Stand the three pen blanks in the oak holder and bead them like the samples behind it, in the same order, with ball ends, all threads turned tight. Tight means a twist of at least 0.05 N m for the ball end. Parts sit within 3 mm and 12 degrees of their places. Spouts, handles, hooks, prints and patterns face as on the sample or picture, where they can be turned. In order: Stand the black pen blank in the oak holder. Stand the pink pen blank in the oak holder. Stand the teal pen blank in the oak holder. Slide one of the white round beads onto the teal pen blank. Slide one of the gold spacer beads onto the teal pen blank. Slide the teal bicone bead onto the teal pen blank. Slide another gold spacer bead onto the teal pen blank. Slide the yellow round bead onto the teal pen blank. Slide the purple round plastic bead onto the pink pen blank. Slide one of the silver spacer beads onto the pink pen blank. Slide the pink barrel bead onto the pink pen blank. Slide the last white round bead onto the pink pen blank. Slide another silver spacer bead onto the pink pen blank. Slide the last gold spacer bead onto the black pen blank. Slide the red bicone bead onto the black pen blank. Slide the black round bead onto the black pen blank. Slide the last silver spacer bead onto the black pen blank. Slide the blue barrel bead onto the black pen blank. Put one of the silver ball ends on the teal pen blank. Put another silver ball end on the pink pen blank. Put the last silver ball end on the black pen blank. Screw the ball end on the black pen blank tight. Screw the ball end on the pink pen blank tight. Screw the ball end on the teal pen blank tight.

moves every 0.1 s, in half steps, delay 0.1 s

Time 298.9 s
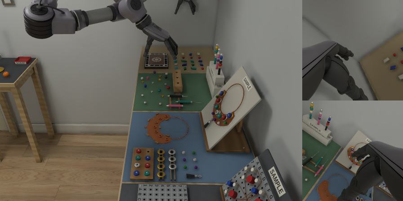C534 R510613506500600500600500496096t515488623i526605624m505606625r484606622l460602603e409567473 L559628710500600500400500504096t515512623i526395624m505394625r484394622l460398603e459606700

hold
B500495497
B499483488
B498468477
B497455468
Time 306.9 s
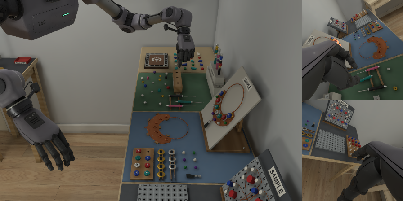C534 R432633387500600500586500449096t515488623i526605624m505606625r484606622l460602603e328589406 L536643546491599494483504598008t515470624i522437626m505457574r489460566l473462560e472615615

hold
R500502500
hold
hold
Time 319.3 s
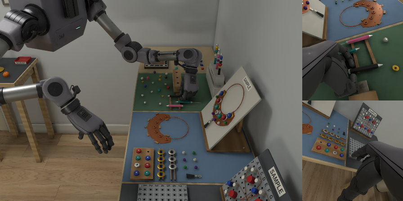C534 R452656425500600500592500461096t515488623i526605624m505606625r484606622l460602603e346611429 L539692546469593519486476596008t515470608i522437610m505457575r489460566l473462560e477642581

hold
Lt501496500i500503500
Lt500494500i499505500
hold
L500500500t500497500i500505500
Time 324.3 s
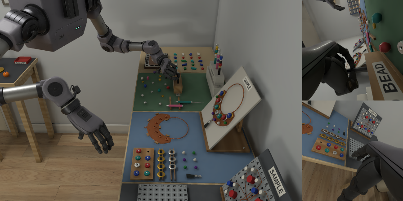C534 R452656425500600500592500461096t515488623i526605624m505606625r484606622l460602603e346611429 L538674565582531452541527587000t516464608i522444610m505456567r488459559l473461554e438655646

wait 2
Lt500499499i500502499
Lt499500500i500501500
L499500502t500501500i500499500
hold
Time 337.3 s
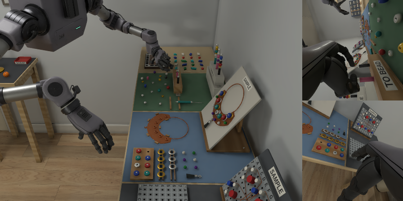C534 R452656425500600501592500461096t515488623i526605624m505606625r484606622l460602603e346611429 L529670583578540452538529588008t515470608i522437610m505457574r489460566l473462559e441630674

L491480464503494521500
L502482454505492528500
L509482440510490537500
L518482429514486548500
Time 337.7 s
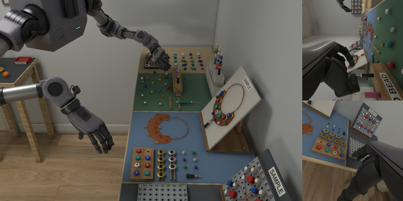C534 R452656425500600500592500461096t515488623i526605624m505606625r484606622l460602603e346611429 L526666575571555457530532590008t515470608i522437610m505457574r489460566l473462559e435642665

L528486427514484551500
L535492425515484554500
L535498427516486555500
L538504433516488555500
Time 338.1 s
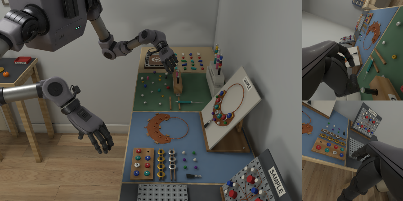C534 R451656424500600500592500461096t515488623i526605624m505606625r484606622l460602603e346611429 L530664559549582470508530595008t515470608i522437610m505457574r489460566l473462559e444662626

L544510435515488554500
L549518436515486554500
L554526439516486555500
L556536446514488551500
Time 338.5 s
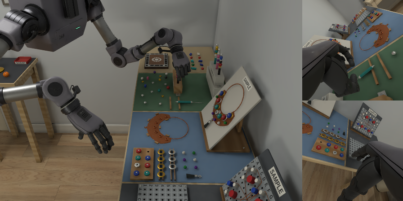C534 R452656425500600500592500461096t515488623i526605624m505606625r484606622l460602603e346611429 L538667545513598483489518598008t515470608i522437610m505457574r489460566l473462559e462657596

L557544457513488547500
L553550469511490540500
L548550480508492531500
L539546491506494521500
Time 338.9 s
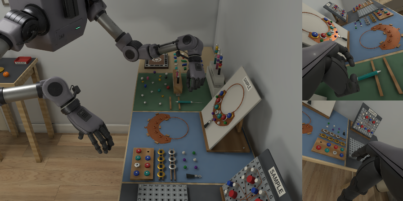C534 R452656425500600500592500461096t515488623i526605624m505606625r484606622l460602603e346611429 L549676535477597493477502597008t515470608i522437610m505457574r489460566l473462559e480640583

L527534499504494511500
L516522503502496504500
L506512502
hold
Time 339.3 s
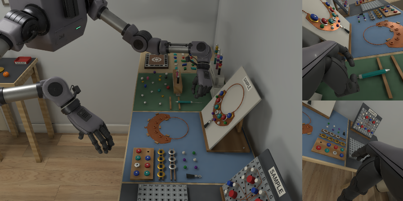C534 R452656425500600500592500461096t515488623i526605624m505606625r484606622l460602603e346611429 L554683534466594495474496596008t515470608i522437610m505457574r489460566l473462559e490627579

hold
hold
L496518499
L490534499
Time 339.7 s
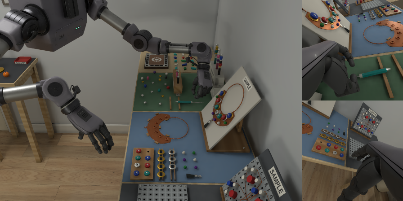C534 R452656425500600500592500461096t515488623i526605624m505606625r484606622l460602603e346611429 L555683534466594495474496596008t515470608i522437610m505457574r489460566l473462559e490627580

L484540500
L487538500502500501500
L490530499
L494520500
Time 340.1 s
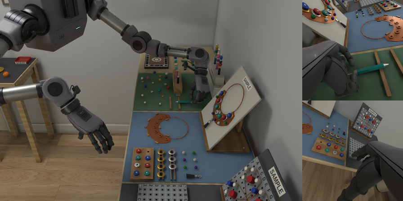C534 R451656425500600500592500461096t515488623i526605624m505606625r484606622l460602603e346611429 L552691533466594495474495596008t515470608i522437610m505457574r489460566l473462559e489628579

L496512502
hold
hold
Lt500499500i500502500
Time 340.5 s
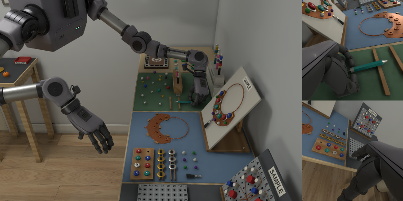C534 R452656425500600500592500461096t515488623i526605624m505606625r484606622l460602603e346611429 L551694534466594495474495596008t515470608i522437610m505457574r489460566l473462559e488629579

Lt500495500i500505500
hold
Li500505500
Lt500498500i500505500
Lt500501500i500501499
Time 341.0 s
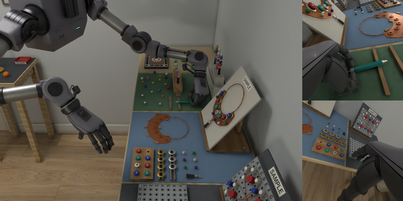C534 R452656425500600500592500461096t515488623i526605624m505606625r484606622l460602603e346611429 L551694534466594495474495596002t516466608i522442610m505457574r489460566l473462559e488629579

Lt500500499i500502498m500500499
Lt500499499i500502498m500500497r500500497l500500497
Lt501497499i500504499
Li500503499m500500497r500500497
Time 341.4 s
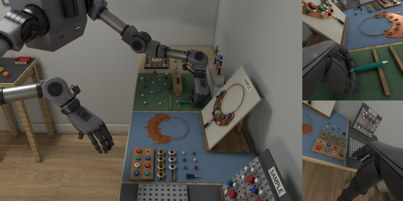C534 R452656425500600500592500461096t515488623i526605624m505606625r484606622l460602603e346611429 L551694534466594496474495596002t515467608i522443609m505457573r489460565l473462559e488629579

Lm500500497r500500497l500500498
Lt501496499i500503499m500500497l500500498
Lt500496499m500500497r500499498
L500496500m500500497r500499498l500499498
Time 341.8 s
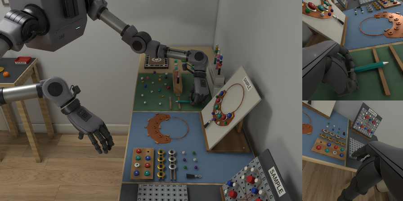C534 R452656425500600500592500461096t515488623i526605624m505606625r484606622l460602603e346611429 L551694534466594496474495596001t516466608i522444609m505457569r489460561l473462555e488629579

L500482500
L500464500
L499436507
L497412516
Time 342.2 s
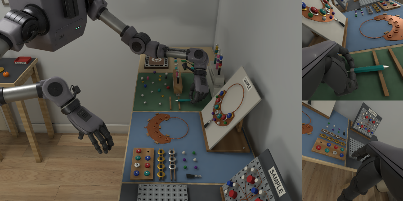C534 R452656425500600500592500461096t515488623i526605624m505606625r484606622l460602603e346611429 L551691534466594496474495596000t515466608i522444610m505457566r488459559l473461553e487631580

L493404530
L489402543
L486412557
L486416569
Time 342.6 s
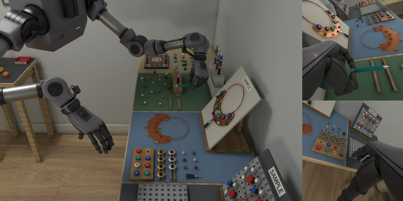C534 R452656425500600500592500461096t515488623i526605624m505606625r484606622l460602603e346611429 L550672538467594496474495596000t515466608i522444610m505457566r488459559l473461553e485636585

L484428578
L482436584499502502500
L482450584497502497500
L483462580496504489500
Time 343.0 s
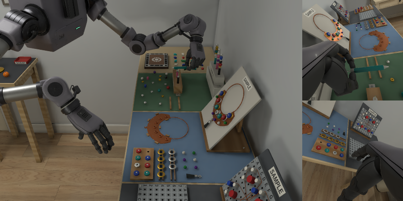C534 R452656424500600500592500461096t515488623i526605624m505606625r484606622l460602603e346611429 L546653556467594495474496596000t515466608i522444610m505457566r488459559l473461553e486638598

L483472572490508471500
L486480566486514454500
L484488560484516447500
L486492554482516443500
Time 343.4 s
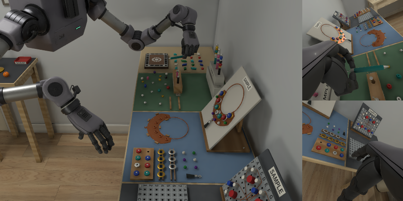C534 R452656425500600501592500461096t515488623i526605624m505606625r484606622l460602603e346611429 L543647572487599491480507598000t515466608i522444610m505457566r488459559l473461553e481642621

L486496551482516443500
L487502547482516443500
L488506545481516442500
L487510544482516443500
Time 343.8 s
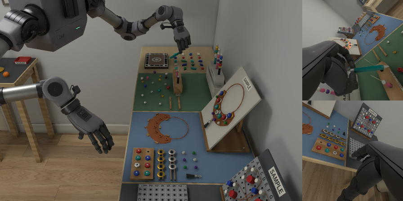C534 R452656425500600501592500461096t515488623i526605624m505606625r484606622l460602603e346611429 L542646582528593478499523597000t515466608i522444610m505457566r488459559l473461553e466637654

L489514538484514450500
L493516530485512456500
L495518527487510463500
L499520526490508468500
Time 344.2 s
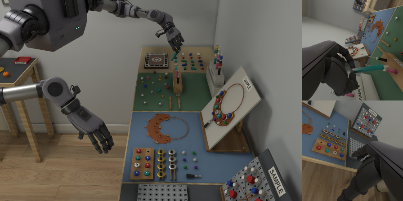C534 R452656425500600501592500461096t515488623i526605624m505606625r484606622l460602603e346611429 L540648589556574463520531593000t515466608i522444610m505457566r488459559l473461553e456609679

L498522521490508468500
L495524519490510465500
L495528519490510463500
L494538516488512458500
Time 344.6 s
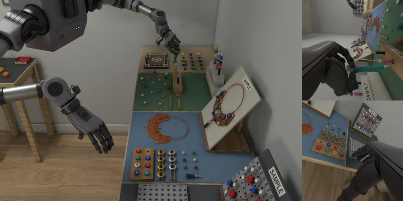C534 R452656425500600500592500461096t515488623i526605624m505606625r484606622l460602603e346611429 L540652594570555454534531589000t515466608i522444610m505457566r488459559l473461553e457600682

L494540510490510465500
L496532505494506476500
L502518501498504487500
L502508501
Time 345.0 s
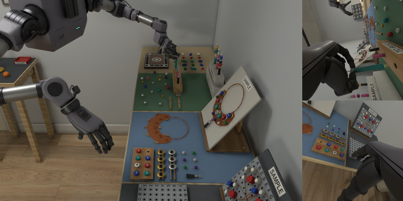C534 R451656424500600500592500461096t515488623i526605624m505606625r484606622l460602603e346611429 L539658596577534447546528584000t515466608i522444610m505457566r488459559l473461553e451614680

L500502500
hold
hold
L501508498498500499500
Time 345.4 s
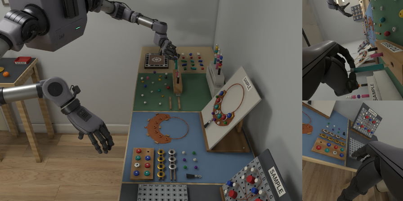C534 R452656425500600500592500461096t515488623i526605624m505606625r484606622l460602603e346611429 L539660597578531445548527584000t515466608i522444610m505457566r488459559l473461553e451616679

L503516500494500498500
L501520498494500498500
L501520498
L500520500498500499500t502497499m500499500r500499500
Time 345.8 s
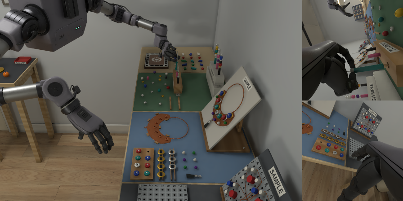C534 R452656424500600500592500461096t515488623i526605624m505606625r484606622l460602603e346611429 L539663596578528445548529583000t515466608i522444610m505457566r488459559l473461553e450621677

L502522501
L500526500
L500528500
L500526500
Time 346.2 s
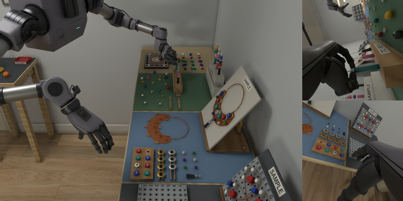C534 R452656425500600500592500461096t515488623i526605624m505606625r484606622l460602603e346611429 L540667596578527444549529582001t516466608i522444610m505456566r488458559l473461553e448627674

L500518500
L500510500
hold
hold
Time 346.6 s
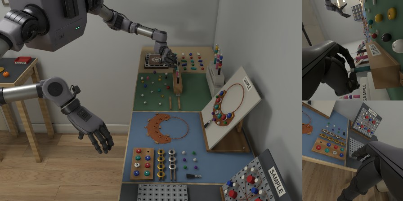C534 R452656425500600500592500461096t515488623i526605624m505606625r484606622l460602603e346611429 L540672596579527444548529582001t516466608i522444610m505456566r488458559l473461553e447630672

Lt501498499
Lt500499500i500501500
Lt500501500i500499500
hold
Lt500501500i500499500
Lt500501500i500499500
Lt500504500i500497500
Lt501505500i501494500m500500502r500501502l500501502
Lt500503500m500501505r500501504l500501504
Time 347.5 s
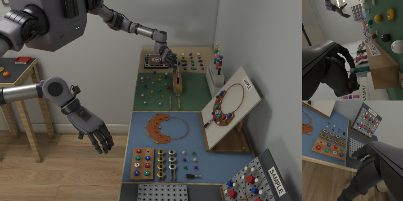C534 R452656425500600500592500461096t515488623i526605624m505606625r484606622l460602603e346611429 L540672596578527444548529583004t515468608i522442610m505456566r488458559l473461553e447630672

Li500497499m500500506r500501505l500501505
Lt500499500m500500505r500501504
Lm500500503r500501503l500500502
L499498502l500500501
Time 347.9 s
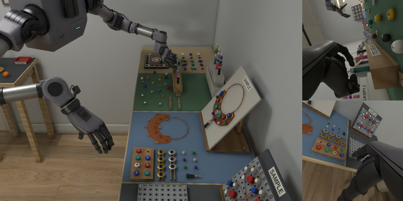C534 R452656425500600500592500461096t515488623i526605624m505606625r484606622l460602603e346611429 L540672596578527444548529583009t515471608i522437609m505456572r489459564l473462558e447630672

Lm500500501l500500501
L497500503
L489496507
L480492512
